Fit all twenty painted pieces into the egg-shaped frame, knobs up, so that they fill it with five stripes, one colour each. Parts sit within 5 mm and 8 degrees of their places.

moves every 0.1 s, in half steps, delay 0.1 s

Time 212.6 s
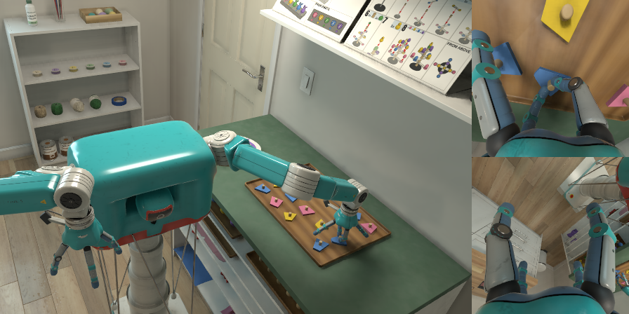C534 R429689411500600500587500549126t500427623i572500623m500572623r428500623e358648410 L618761519500600500497500600007t500510623i594500610m500490622r405500610e562676486

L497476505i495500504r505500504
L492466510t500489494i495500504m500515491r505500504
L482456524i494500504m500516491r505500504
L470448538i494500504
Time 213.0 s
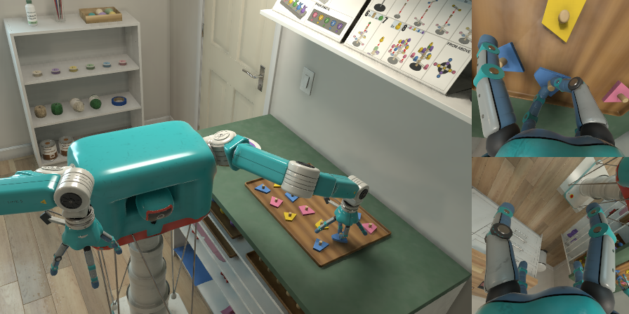C534 R429689411500600500587500549126t500427623i572500623m500572623r428500623e358648410 L618756520500600500497500600006t500510622i589500614m500490622r411500615e561673486

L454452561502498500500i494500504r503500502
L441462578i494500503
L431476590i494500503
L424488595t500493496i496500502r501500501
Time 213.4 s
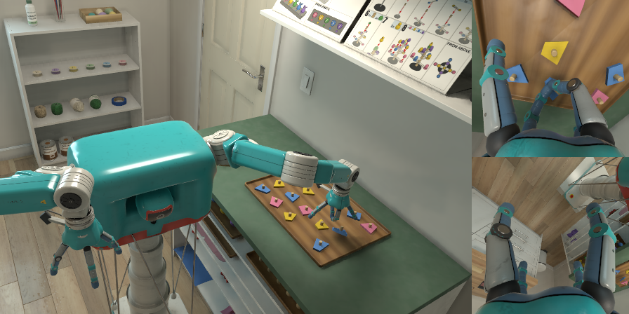C534 R429689411500600500587500549126t500427623i572500623m500572623r428500623e358648410 L610748529501600500497500600000t500505620i583500618m500496619r415500617e559664487

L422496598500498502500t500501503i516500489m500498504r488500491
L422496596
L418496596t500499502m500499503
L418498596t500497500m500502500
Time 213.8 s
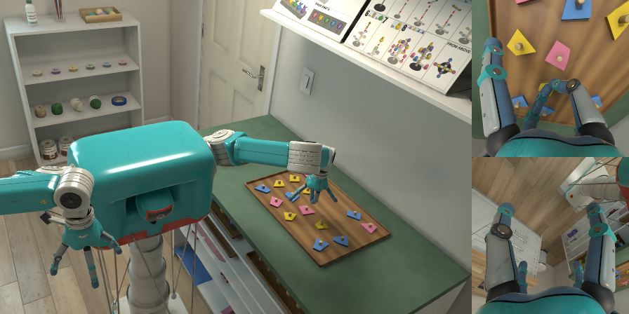C534 R429689411500600500587500549126t500427623i572500623m500572623r428500623e358648410 L594746549500600500496500600000t500506622i585500617m500495621r411500615e563658495

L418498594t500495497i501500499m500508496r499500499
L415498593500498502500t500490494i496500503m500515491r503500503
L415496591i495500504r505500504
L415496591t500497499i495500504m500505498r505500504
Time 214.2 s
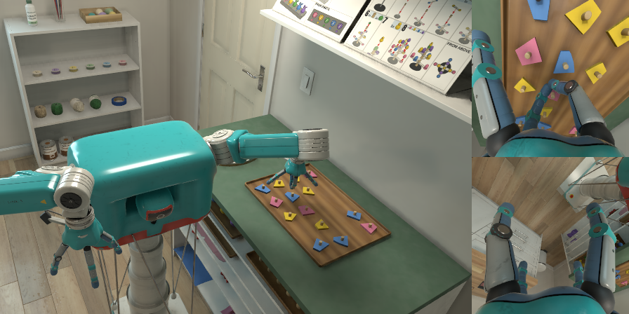C534 R429688411500600500587500549126t500427623i572500623m500572623r428500623e358648410 L574746572500600500495500600000t500505623i594500610m500496623r405500609e572656509

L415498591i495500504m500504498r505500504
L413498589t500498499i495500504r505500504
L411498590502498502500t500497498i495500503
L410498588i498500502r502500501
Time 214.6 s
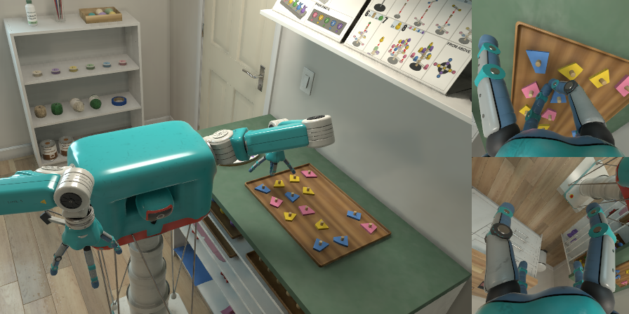C534 R429688411500600500587500549126t500427623i572500623m500572623r428500623e358648410 L556746591500600500495500600000t500505623i589500615m500495623r410500614e579658532

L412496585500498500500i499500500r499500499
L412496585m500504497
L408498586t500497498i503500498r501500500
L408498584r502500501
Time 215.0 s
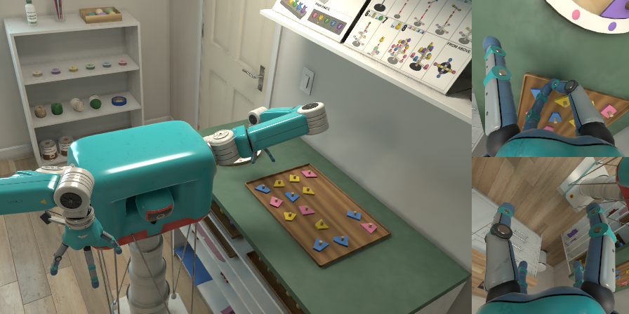C534 R429688411500600500587500549126t500427623i572500623m500572623r428500623e358648410 L536746610500600500493500600000t500505623i586500617m500495623r412500615e578662559

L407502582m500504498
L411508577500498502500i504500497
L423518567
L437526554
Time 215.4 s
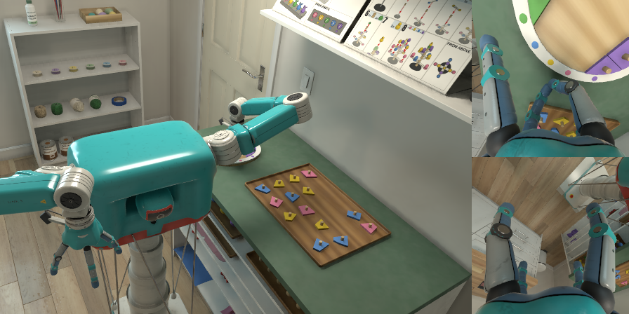C534 R429688411500600500587500549126t500427623i572500623m500572623r428500623e358648410 L516747627500600500492500600000t500505623i590500614m500495623r413500616e568666584

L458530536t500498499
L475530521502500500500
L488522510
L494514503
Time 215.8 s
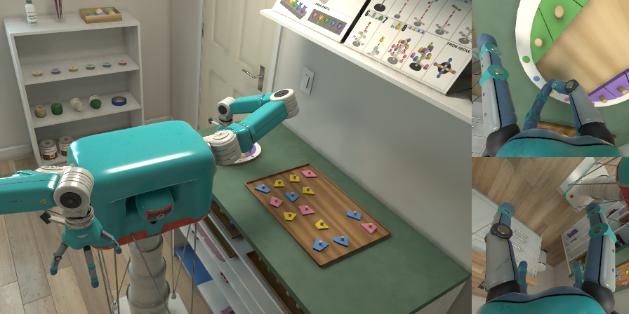C534 R429688411500600500587500549126t500427623i572500623m500572623r428500623e358648410 L506753636500600500492500600000t500505623i591500613m500495623r413500616e559670596

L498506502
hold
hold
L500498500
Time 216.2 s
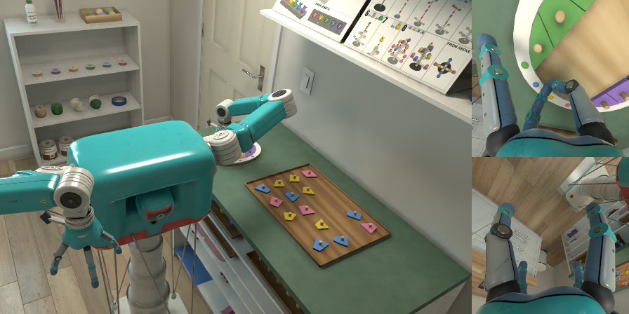C534 R429688411500600500587500549126t500427623i572500623m500572623r428500623e358648410 L505756636500600500492500600000t500505623i591500613m500495623r413500616e558671597

hold
hold
L502484500t500500499m500502499r499500500
L504468497t500507500i503500498m500493500r496500497
L506458491t500515501i504500497m500485501r492500494
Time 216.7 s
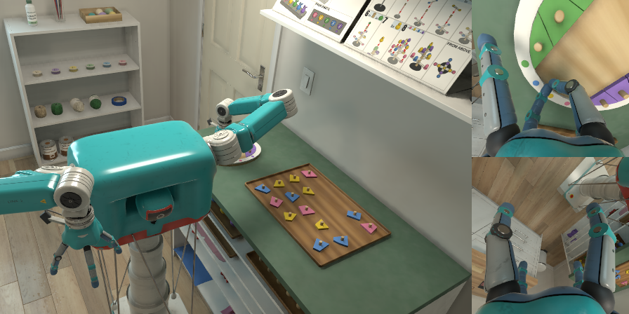C534 R429688411500600500587500549126t500427623i572500623m500572623r428500623e358648410 L506754636500600500492500600000t500506623i591500613m500495623r413500615e558670596

L513460483t500516501m500482501r492500493
L517468483i503500497m500486501
L516480485i503500497
L509490492m500497500
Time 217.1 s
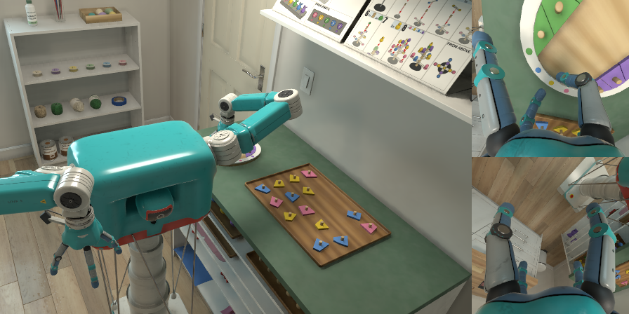C534 R429688411500600500587500549126t500427623i572500623m500572623r428500623e358648410 L508746633500600501492499600029t500522624i594500611m500479623r405500609e562668592

hold
L500498500t500499500
Lm500501500
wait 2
Lt500502501i499500501m500498501r501500502
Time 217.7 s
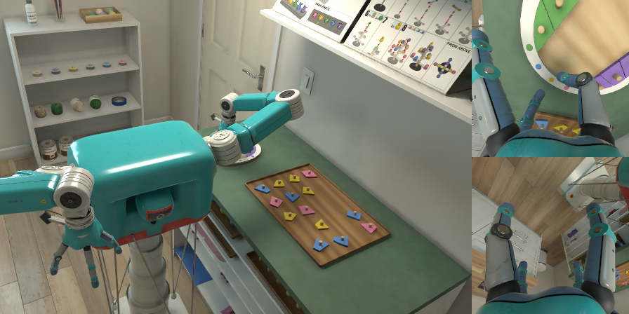C534 R429688411500600500587500549126t500427623i572500623m500572623r428500623e358648410 L509746632500600500492500600030t500522623i596500609m500478623r404500608e563667590

Lt500515504i494500505m500485504r506500506
Lt500532504i486500510m500467504r515500511
Lt500542500i480500513m500456500r521500513
Lt500537496i481500511m500461496r519500511
Lr512500506
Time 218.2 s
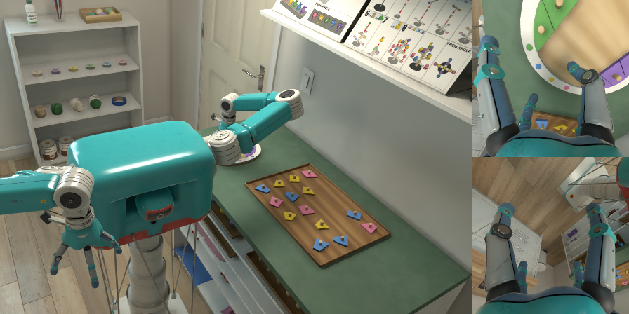C534 R429688411500600500587500549126t500427623i572500623m500572623r428500623e358648410 L509746632500600500492500600084t500549628i585500617m500452628r416500617e563667590

Lt500511497
hold
Li499500500
L504498497t500492500i493500500m500506500r507500500
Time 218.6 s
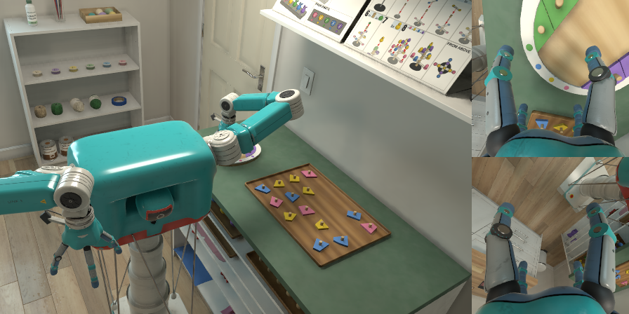C534 R429688411500600500587500549126t500427623i572500623m500572623r428500623e358648410 L509746632500600500492500600126t500572623i573500623m500429623r427500623e563667590

L514498485498502500500t500488500i488500500m500512500r512500500
L527498471498504498500t500489500i489500500m500512500r511500500
L541498458500508498500t500491499i489500499m500511499r510500499
L555498445500512500500t500494500i489500500m500511500r511500500
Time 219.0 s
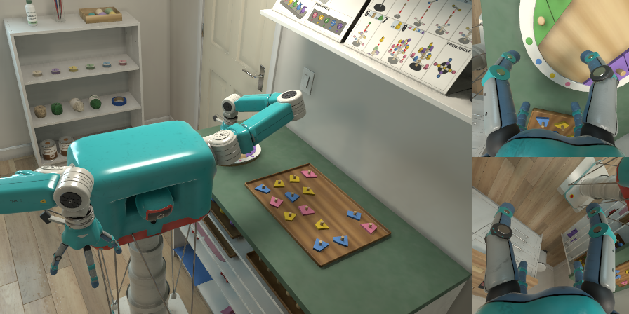C534 R429688411500600500587500549126t500427623i572500623m500572623r428500623e358648410 L512746629500600499494501600111t500562624i562500624m500438624r438500624e566667587

L567498433500514500500t500494500i489500500m500511500r511500500
L577498421500518500500t500495500i488500500m500512500r512500500
L584498413500522500500t500494500i489500500m500512500r511500500
L585496411500524500500t500493500i489500500m500512500r511500500
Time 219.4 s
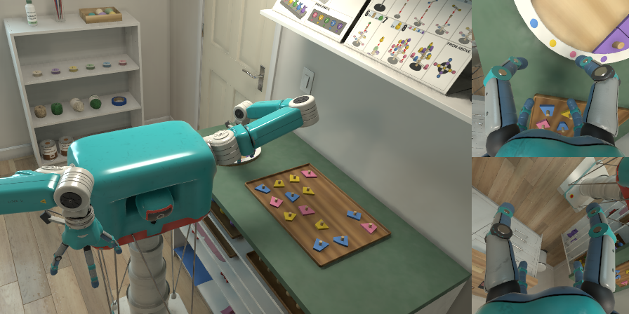C534 R429688411500600500587500549126t500427623i572500623m500572623r428500623e358648410 L526746615501600500504500600091t500555623i550500623m500450623r449500623e575663570

L587498411498524500500t500492500i488500500m500512500r512500500
L587498411498526500500t500491500i488500500m500512500r512500500
L586498413500526500500t500491500i488500500m500512500r512500500e494486367
L587498411500528500500t500490500i488500500m500512500r513500500
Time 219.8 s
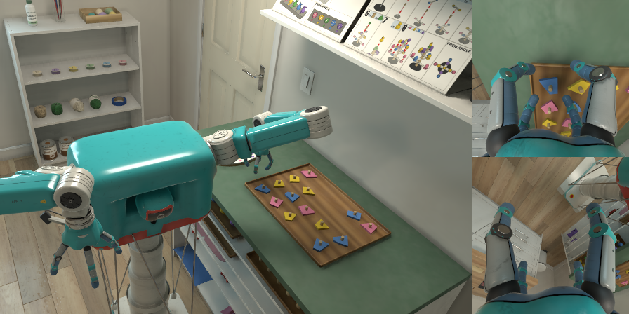C534 R429688411500600500587500549126t500427623i572500623m500572623r428500623e358648410 L543746598500600500520500598072t500548623i539500623m500462623r460500623e579658541

L588498413500528500500t500488500i487500500m500513500r513500500
L588498413498530498500t500488500i487500500m500512500r513500500
L588498413498530498500t500487500i494500500m500506500r506500500
L587498411500528498500t500487499i494500499m500506499r507500499
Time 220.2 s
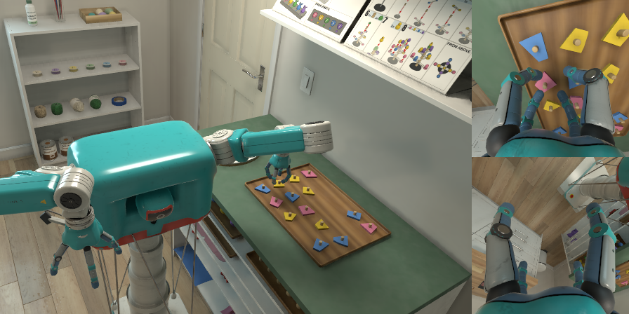C534 R429689411500600500587500549126t500427623i572500623m500572623r428500623e358648410 L565746576500600500543500590043t500533624i524500624m500477624r476500624e573655515

L587496411500528498500t500489499i498500499m500502499r502500499
L587496411500528500500t500497498i491500497m500508497r509500497
L588498413498528500500t500499500i498500500m500501500r502500500
L588500413498526500500t500499500i498500500m500502500r502500500
